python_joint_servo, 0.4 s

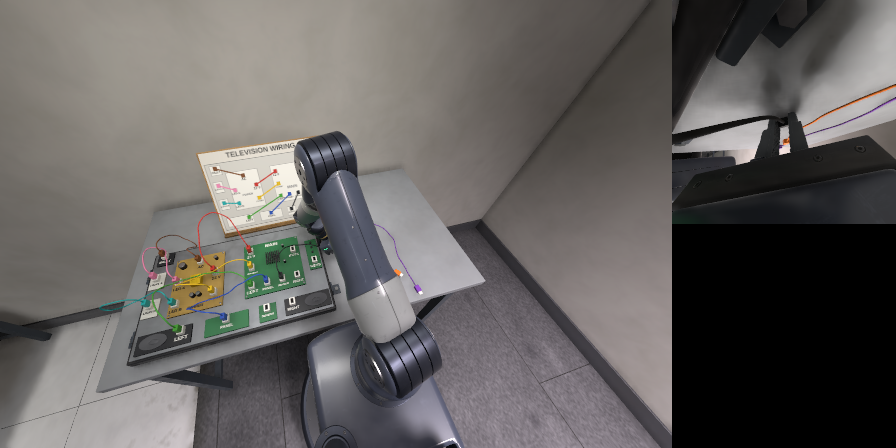R joints -13 58 89 -32 69 -26, 425 -30 16, -34 -58 -74, 87 -50 0, 15. Torso joints 502. Base. Head -15 51. Camera 15 134 722, 61 -16 -78, -26 -97 0
arm.servo_j([-0.223, 1.004, 1.555, -0.559, 1.197, -0.449])
arm.gripper.move(0.015)
torso.move(0.502)
base.move(0.000, 0.000, 0.000)
head.move(-0.262, 0.889)

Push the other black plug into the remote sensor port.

arm.servo_j([-0.223, 0.880, 1.749, -0.628, 1.081, -0.474])
arm.gripper.move(0.000)
head.move(-0.261, 0.888)
